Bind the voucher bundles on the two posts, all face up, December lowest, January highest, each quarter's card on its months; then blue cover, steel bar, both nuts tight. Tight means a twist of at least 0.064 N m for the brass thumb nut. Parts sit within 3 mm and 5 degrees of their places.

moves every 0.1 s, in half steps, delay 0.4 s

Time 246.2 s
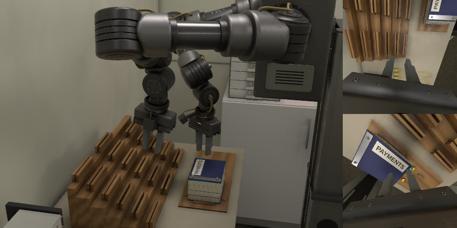C521 R530668592500600500431499572034e502571636 L489637533489599510593514466028e478540476

R499566533502466499500e538562549
R500574514500466500500e531560522
R501570504500466500500e528558512
R502556499500464500500e529556509
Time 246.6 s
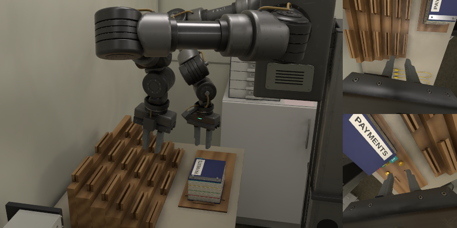C521 R529671608500600500415500553034e506571654 L489637533489599510593514466028e478540476

R500538500500468500500e521536505
R500520500500480503500
hold
hold
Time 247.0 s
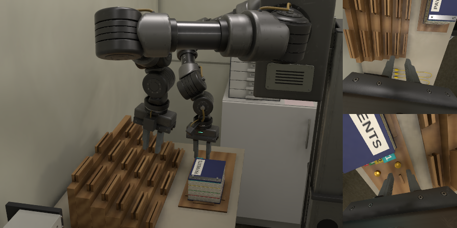C521 R529687610501600500404500530034e513583661 L489637533489599510593514466028e478540476

hold
R500512493499512498500
R499526488499524498500
R500530486500530500500
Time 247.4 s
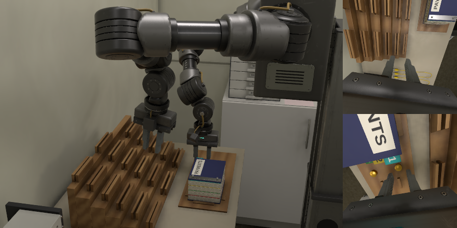C521 R529690610499600500402499517034e515588662 L489637533489599510593514466028e478540476

R500526486500528500500
R500514493500518500500
R500504497
R500500500
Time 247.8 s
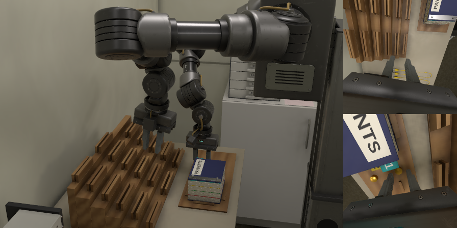C521 R529694609500600500404500529034e516591661 L489637533489599510593514466028e478540476

R500500500500500500466
hold
hold
hold
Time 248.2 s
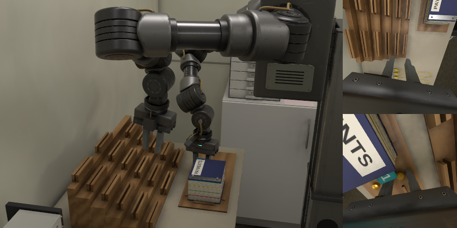C521 R529696607500600500408500539034e518594660 L489637533489599510593514466028e478540476

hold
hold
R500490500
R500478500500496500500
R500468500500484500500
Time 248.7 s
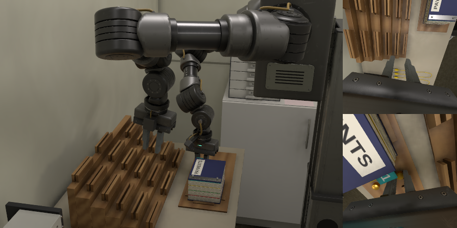C521 R529697607500600500408500539019e518594659 L489637533489599510593514466028e478540476

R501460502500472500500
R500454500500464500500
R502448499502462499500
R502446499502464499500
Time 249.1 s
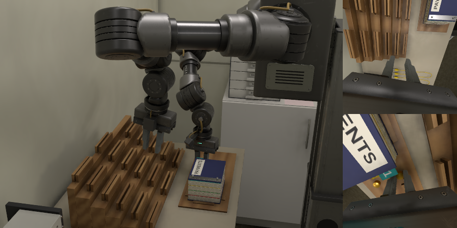C521 R529693607500600500407500536019e517593660 L489637533489599510593514466028e478540476

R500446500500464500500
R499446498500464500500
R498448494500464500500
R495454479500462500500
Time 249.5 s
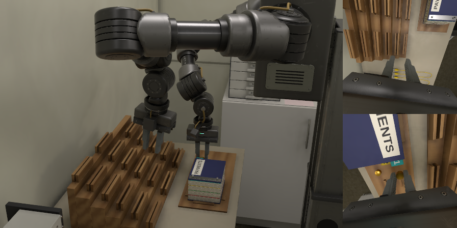C521 R529683607500600500401500511020e513585659 L489637533489599510593514466028e478540476

R493464466502462499500
R488480455502464499500
R486492449500464500500e482486444
R486500446500464500500
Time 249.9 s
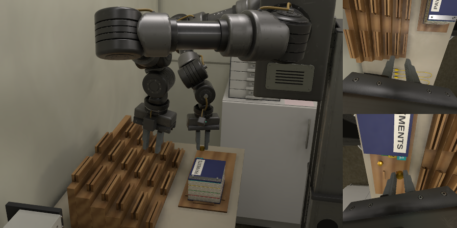C521 R529672606500600500401500484019e508576658 L489637533489599510593514466028e478540476

R486504446500464500500
R485506447500464500500
R485504447498464501500
R487504448498464501500
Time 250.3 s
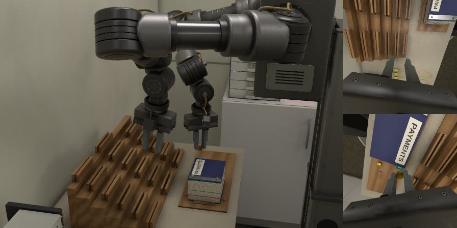C521 R526668596500600500409500458019e504571647 L489637533489599510593514466028e478540476

R487504448500462500500
R485504447500462500500
R485504447500464500500
R486504449500464500500
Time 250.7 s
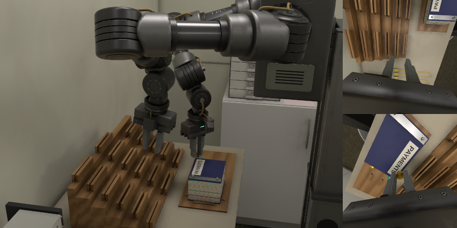C521 R523669585500600500424500435019e502571636 L489637533489599510593514466028e478540476

R487504450500464500500
R488502455500464500500
R489502461498464501500e504504468
R492502471498464501500e506514481
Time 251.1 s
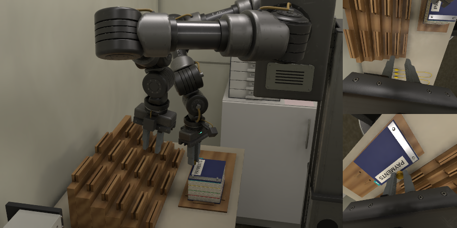C521 R520670574500600500445500416019e502571625 L489637533489599510593514466028e478540476

R494502482500466500500e505510487
R497500492500478500500
R499500496
hold
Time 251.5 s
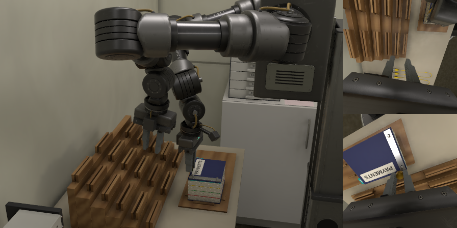C521 R518671564500600500470500405019e503570615 L489637533489599510593514466028e478540476

hold
R512502499500498500500
R520504498500496500500
R516504498500494500500
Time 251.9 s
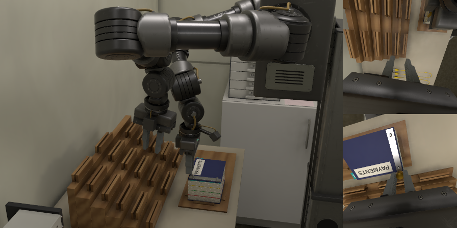C521 R517671562500600500482500402019e503571613 L489637533489599510593514466028e478540476

R507504500500494500500
R502508499500494500500
R500510500500494500500
R500508500
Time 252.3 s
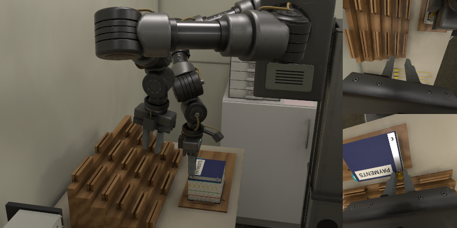C521 R520672562500600500484500401019e504572613 L489637533489599510593514466028e478540476

R500506500
R500504500
R500502500500506500500
R500502500500544500500
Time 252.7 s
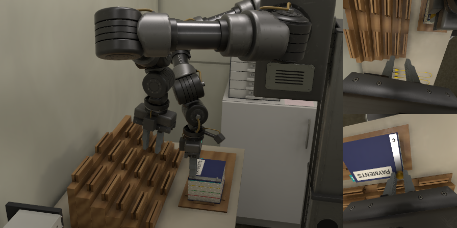C521 R520673562500600500489500401019e504573612 L489637533489599510593514466028e478540476

R500502500500588500500
R500502500500608500500
R500502500500612500500
R501502502500612500500
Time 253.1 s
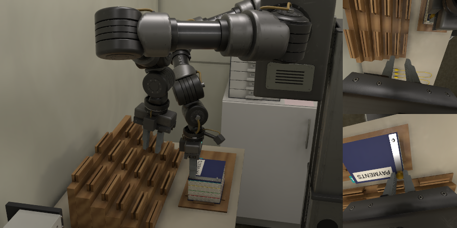C521 R520674562500600500483500401019e504574612 L489637533489599510593514466028e478540476

R501502502500612500500e504516509
R501502502499612498500e502508506
R501502502500612500500e501504502
R501502502500612500500e501504502
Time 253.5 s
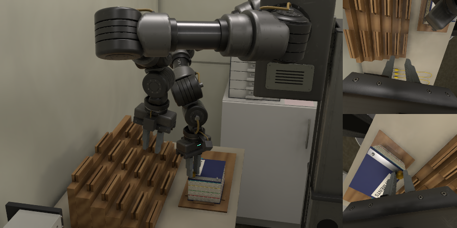C521 R520674562500600500419500441019e506579615 L489637533489599510593514466028e478540476

R501502502500614500500e502508503
R503502500500612500500e501502502
R503502500500612500500e501502502
R503502500500612500500e500500500
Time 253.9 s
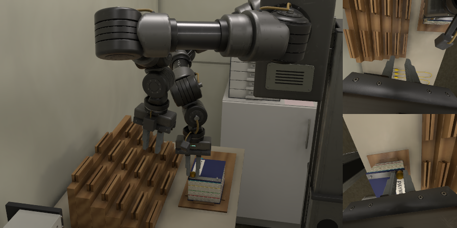C521 R520674562500600500402500520019e506582616 L489637533489599510593514466028e478540476

R503502500500610500500e501504504
R503502500500610500500e500500500
R503502500500614500500e501502502
R503502500500612500500e500500500
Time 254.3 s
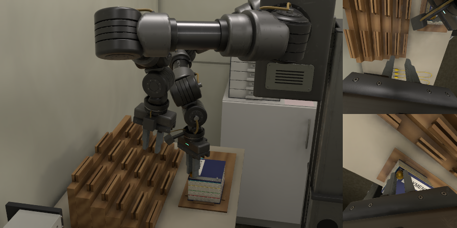C521 R520674562500600500448500585019e507582616 L489637533489599510593514466028e478540476

R503502500500610500500e501504502
R502502499500612500500e499498498
R502502499498612501500e500500500
R502502499498612501500e500500500
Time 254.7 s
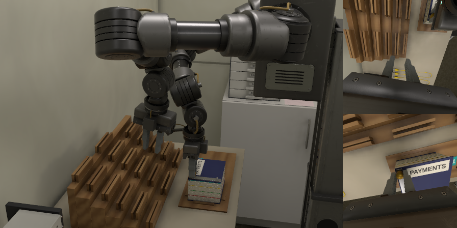C521 R520674562500600500527500596019e507582616 L489637533489599510593514466028e478540476

R502500499500610500500e501504502
R502500499500610500500e500500500
R502500499498612501500e501502502
R502500499498610501500e500498500
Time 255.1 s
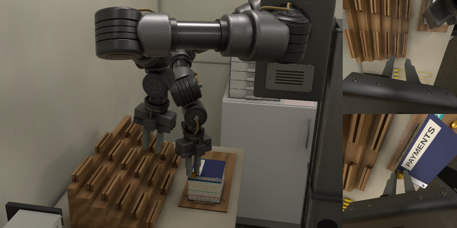C521 R520674562500600500589500545019e507582616 L489637533489599510593514466028e478540476

R502500499500612500500
R500500500500612500500e501506502
R500500500498602501500e498500501
R500500500500566500500
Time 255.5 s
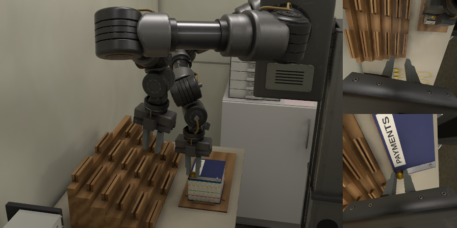C521 R520674562500600500594500466019e507582616 L489637533489599510593514466028e478540476

hold
hold
hold
R500500500500500500510
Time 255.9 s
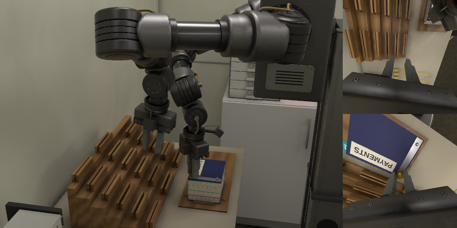C521 R520674562500600500544500410019e507583617 L489637533489599510593514466028e478540476

R500500500500500500507
hold
hold
R500500500500476500500
R500500500500432500500
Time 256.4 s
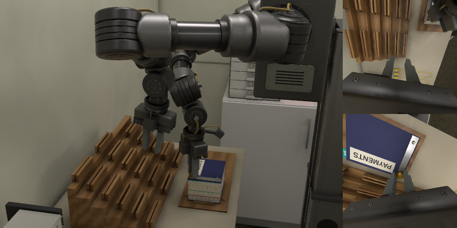C521 R520674562500600500540500408019e507584617 L489637533489599510593514466028e478540476

R500500500500400500500e491470487
R500500500500390500500
R500500500500390500500
R500500500500390500500e497488495
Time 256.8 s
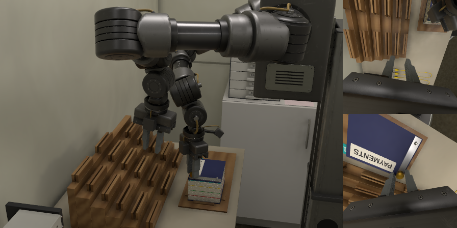C521 R520674562500600500552500415026e507583617 L489637533489599510593514466028e478540476

R500498500500388500500e498496501
R501500502500390500500e500500503
R501500502500388500500e500500500
R500500500500390500500e500500503
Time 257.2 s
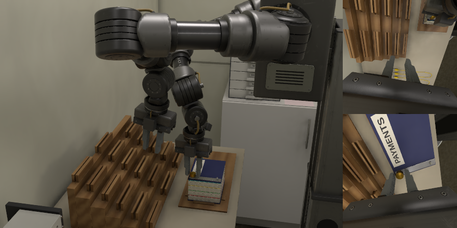C521 R520674562500600500598500479026e505577614 L489637533489599510593514466028e478540476

R500500500500388500500e500500500
R500500500500390500500e500500500
R500500500500390500500e500498500
R500498500500388500500e500498500
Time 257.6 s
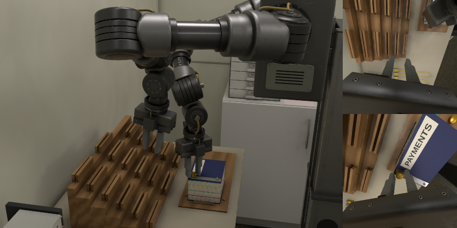C521 R520674562500600500582500557026e505577614 L489637533489599510593514466028e478540476

R500500500500390500500e501504502
R500500500500388500500e500502500
R500500500500388500500e500502503
R500498500500390500500
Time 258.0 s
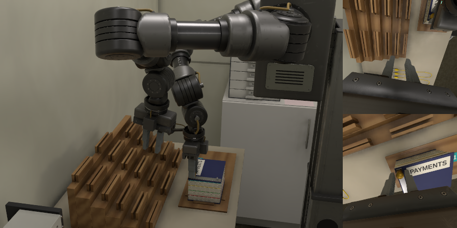C521 R520674562500600500514500599026e505577614 L489637533489599510593514466028e478540476

R501500502500390500500e500500503
R500500500500390500500e501502504
R502500499500388500500e502508506
R500500500500388500500
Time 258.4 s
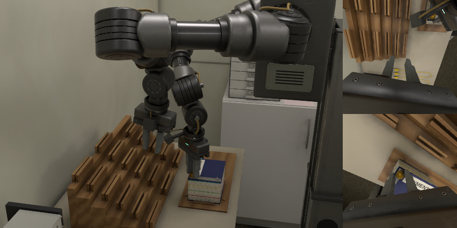C521 R520674562500600500436500577026e505577614 L489637533489599510593514466028e478540476

R501500502500390500500e500500503
R500498500500390500500e498496501
R500500500500390500500e501504502
R500500500500390500500
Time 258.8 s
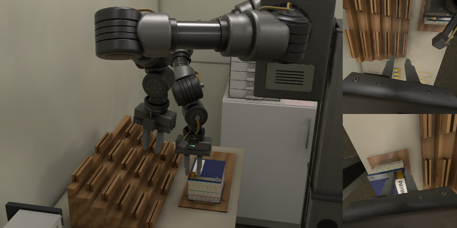C521 R520674562500600500400500506026e505577614 L489637533489599510593514466028e478540476

R500500500500390500500e500500500
R500500500500390500500
R503500500502414499500
R500498500500456500500
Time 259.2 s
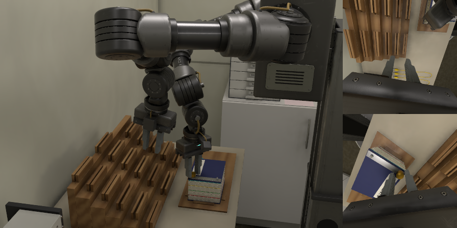C521 R520674562500600500421500439026e505577614 L489637533489599510593514466028e478540476

hold
R498500501500500500500
R500500500500500500474
hold
